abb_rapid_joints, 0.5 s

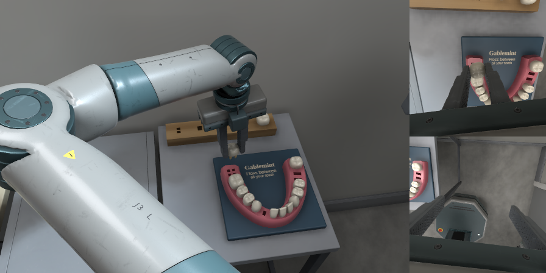R joints 104 29 -81 108 -74 101 -99, 536 -100 1024, 0 0 -100, 0 -100 0, 128. L joints 108 53 -114 111 98 -73 -110, 568 289 861, 2 -8 -100, 26 -96 8, 29. Torso joints 602. Camera 91 368 1506, 62 -2 -78, -3 -100 0
T_ROB_R: MoveAbsJ [103.7,29.2,-81.5,107.5,-73.9,100.6,-99.3], vmax, fine, tool0;
T_ROB_R: g_MoveTo 128.0;
T_ROB_L: MoveAbsJ [107.9,52.5,-113.9,111.3,97.9,-72.8,-109.6], vmax, fine, tool0;
T_ROB_L: g_MoveTo 29.1;
Set_torso [601.9];

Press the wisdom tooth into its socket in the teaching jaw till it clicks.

T_ROB_L: MoveAbsJ [107.0,53.5,-113.9,113.4,96.9,-72.4,-114.2], vmax, fine, tool0;
T_ROB_L: g_MoveTo 26.2;
